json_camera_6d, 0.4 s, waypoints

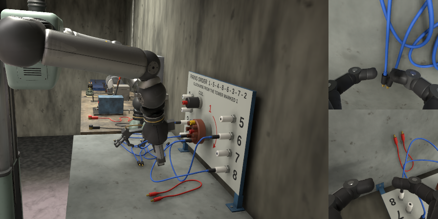R -20 147 867, 5 81 59, -24 -56 79, 24, tips 0 -22 129, 23 100 131, 0 20 130, -23 100 131. L -150 199 1456, -10 99 6, 95 7 31, 17, tips 0 18 129, 23 -102 129, 0 -16 130, -23 -103 129. Base. Camera 602, 6 -97 -23
{"right": {"position": [-0.020, 0.147, 0.867], "rotation": [-0.968, 0.186, -0.165, -0.243, -0.563, 0.790], "gripper": 0.024, "thumb": [0.000, -0.022, 0.129], "index": [0.023, 0.100, 0.131], "middle": [0.000, 0.020, 0.130], "ring": [-0.023, 0.100, 0.131]}, "left": {"position": [-0.150, 0.199, 1.456], "rotation": [-0.302, -0.092, 0.949, 0.948, 0.075, 0.309], "gripper": 0.017, "thumb": [0.000, 0.018, 0.129], "index": [0.023, -0.102, 0.129], "middle": [0.000, -0.016, 0.130], "ring": [-0.023, -0.103, 0.129]}, "base": [0.000, 0.000, 0.000]}

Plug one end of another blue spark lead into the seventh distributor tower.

{"right": {"position": [-0.021, 0.146, 0.867], "rotation": [-0.968, 0.187, -0.165, -0.243, -0.564, 0.790], "gripper": 0.024, "thumb": [0.000, -0.022, 0.128], "index": [0.023, 0.103, 0.129], "middle": [0.000, 0.020, 0.130], "ring": [-0.023, 0.103, 0.128]}, "left": {"position": [-0.148, 0.251, 1.460], "rotation": [-0.375, -0.098, 0.922, 0.923, 0.052, 0.381], "gripper": 0.017, "thumb": [0.000, 0.018, 0.129], "index": [0.023, -0.103, 0.129], "middle": [0.000, -0.016, 0.130], "ring": [-0.023, -0.103, 0.129]}, "base": [0.000, 0.000, 0.000]}
